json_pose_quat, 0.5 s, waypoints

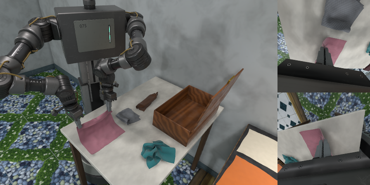R 355 -194 102, 12 12 -99, -93 -34 -16, 2. L 284 -1 101, 19 -6 -98, 93 34 16, 2. Base. Camera 1117 -230 822, -73 38 -57, 44 90 4
{"right": {"position": [0.355, -0.194, 0.102], "rotation": [0.085, -0.817, 0.570, -0.015], "gripper": 0.002}, "left": {"position": [0.284, -0.001, 0.101], "rotation": [0.095, 0.574, 0.813, 0.030], "gripper": 0.002}, "base": [0.000, 0.000, 0.000]}

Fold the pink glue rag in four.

{"right": {"position": [0.387, -0.185, 0.081], "rotation": [0.080, -0.817, 0.571, -0.014], "gripper": 0.000}, "left": {"position": [0.316, 0.009, 0.080], "rotation": [0.068, 0.572, 0.817, 0.006], "gripper": 0.000}}
